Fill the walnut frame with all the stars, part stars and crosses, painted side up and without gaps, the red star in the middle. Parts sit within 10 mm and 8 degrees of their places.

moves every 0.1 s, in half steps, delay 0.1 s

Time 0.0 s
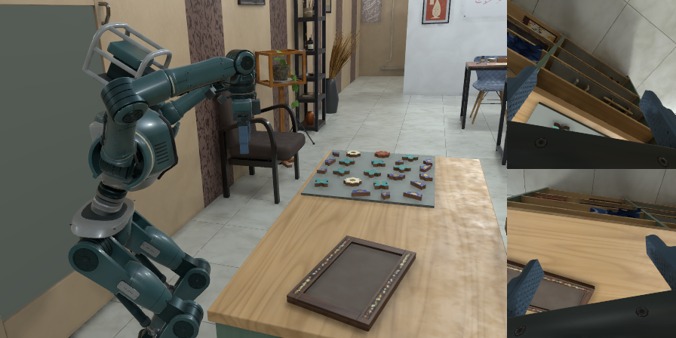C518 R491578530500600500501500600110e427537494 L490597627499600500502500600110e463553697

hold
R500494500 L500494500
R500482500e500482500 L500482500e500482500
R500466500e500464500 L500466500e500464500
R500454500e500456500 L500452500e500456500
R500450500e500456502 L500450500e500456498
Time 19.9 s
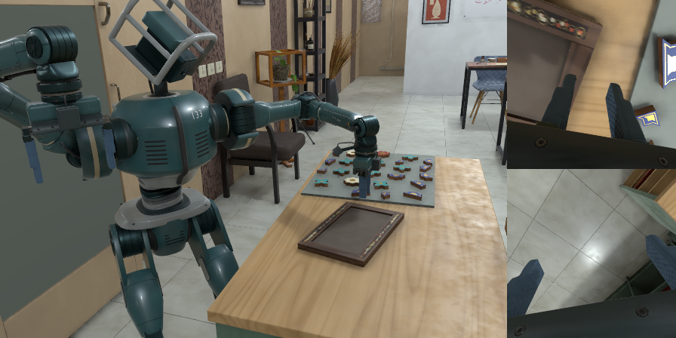C518 R419559433500600501587500550110e355518470 L580633567500600500547500588034e541572632

L568480545500462500500
L563490543500462500500
L557498539500462500500
L548508531500462500500
L536516523502464499500e507506491
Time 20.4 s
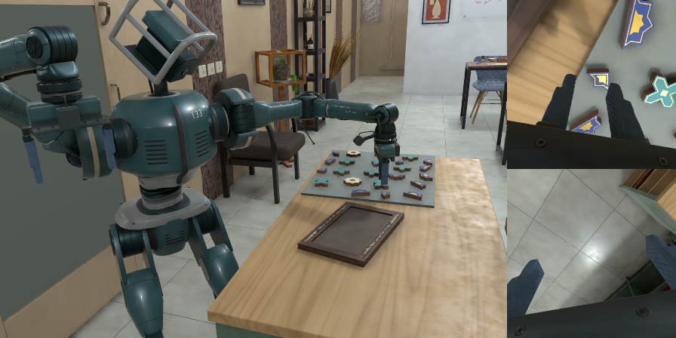C518 R419559433500600501587500550110e355518470 L599627580500600499509501600034e543572630

L523520515502472499500e504508494
L511518507500482500500e503500497
L505512502
L500504500499498498500
L500500500
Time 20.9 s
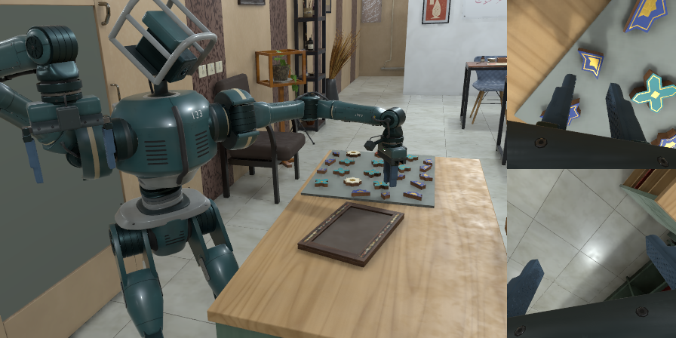C518 R419559433500600501587500550110e355518470 L605631583499600500487500599034e545573628

hold
L500502500
L497514497
L492526496
L494532496
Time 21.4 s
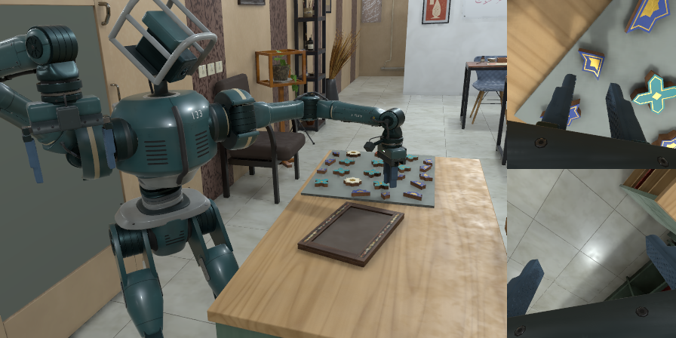C518 R419559433500600501587500550110e355518470 L605632583500600500487500599034e544573629

L497534499
L500526500
L500514500
L500506500
L500502500
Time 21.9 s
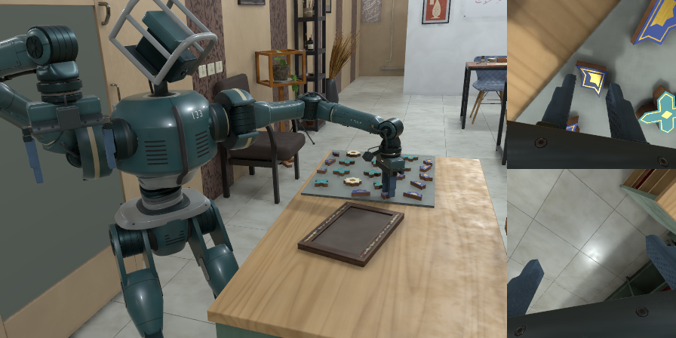C518 R419559433500600501587500550110e355518470 L604640583500600500487500599034e545572628

hold
L500500500500498500466
hold
hold
hold
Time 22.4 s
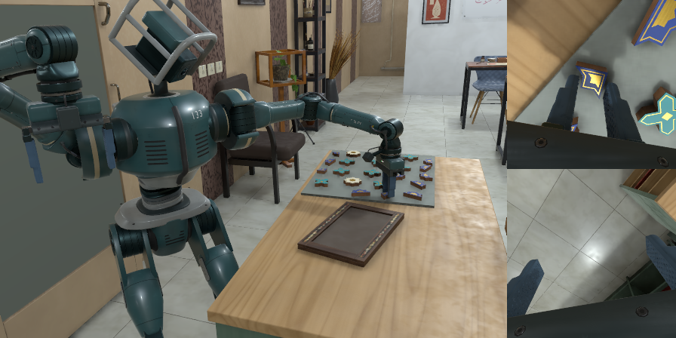C518 R419559433500600501587500550110e355518470 L604640583500600500486500599023e545572628

hold
hold
L500498500
L500486500
L497474497
L482466481500498500500
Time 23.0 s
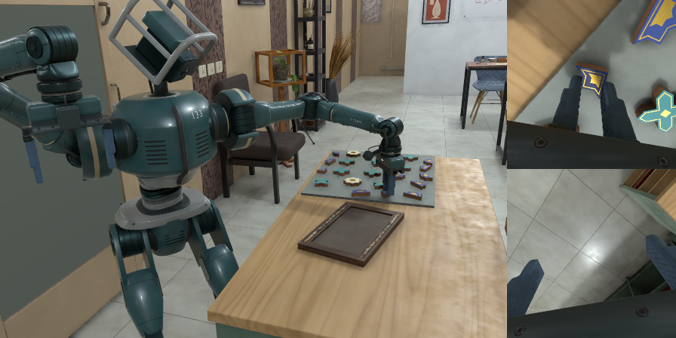C518 R419559433500600501587500550110e355518470 L604638583500600500486500599021e545572628

L465466462500492500500
L446470445501484502500e498508501
L432476431501478502500
L430482426500476500500
L427486422498474501500
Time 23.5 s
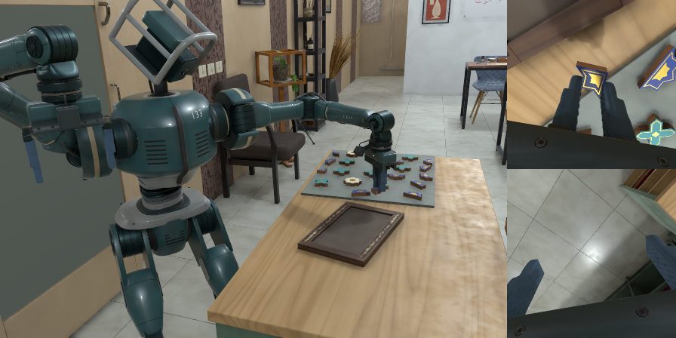C518 R419559433500600501587500550110e355518470 L591630569500600501473500596021e544573629

L427490422499474503500
L427492422499474503500
L427492422498474501500
L424494421498474501500
L425496423499474503500
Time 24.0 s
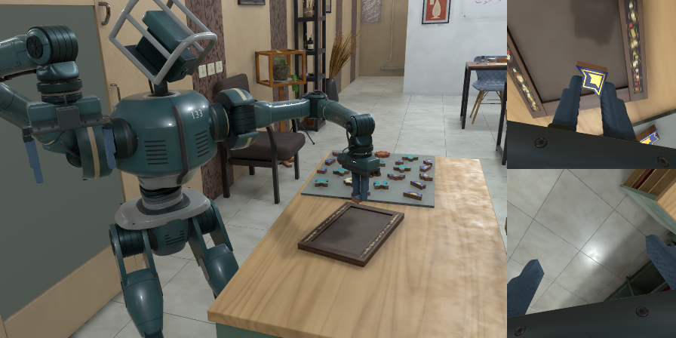C518 R419559433500600501587500550110e355518470 L571627548501600500450500587021e550570622

L427498422499474503500
L427500422498474501500
L427502422498474501500
Re502500499 L430504426498474501500e531484416
L432508431499474503500e525482418
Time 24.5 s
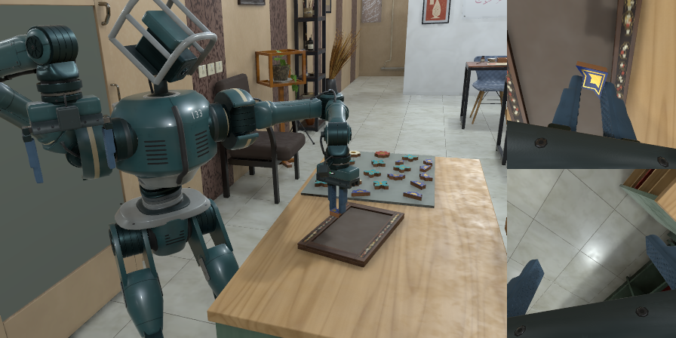C518 R419559433500600501587500550110e355518470 L550627527500600500431500572021e560567604

L443510442498476501500
L453516453500480500500
L471518468498486501500
L482518481
L492512490
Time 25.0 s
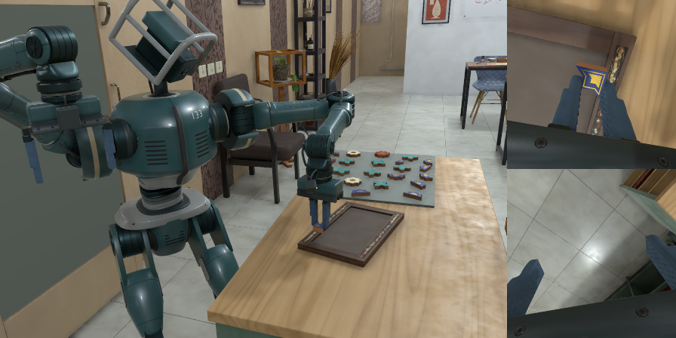C518 R419559433500600501587500550110e355518470 L538631514500600500419500558021e564565585

hold
L500500500501498502500
hold
L501500502500500500500
hold
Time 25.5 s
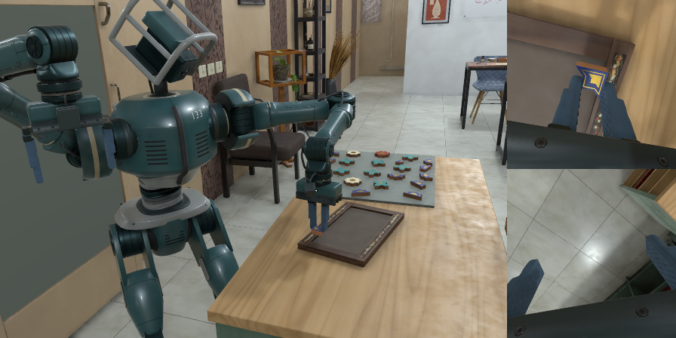C518 R419559433500600501587500550110e355518470 L537632513499600500418500558021e564565583

L501506502
L499512503
L499516503
L500518500
L500520500
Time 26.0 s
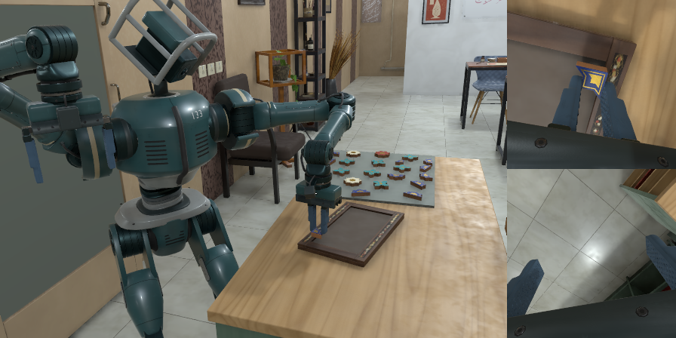C518 R419559433500600501587500550110e355518470 L537634514500600500418500558021e564566583

L500520500
L497514499
L497508499
L497506499
L498504501500500500510
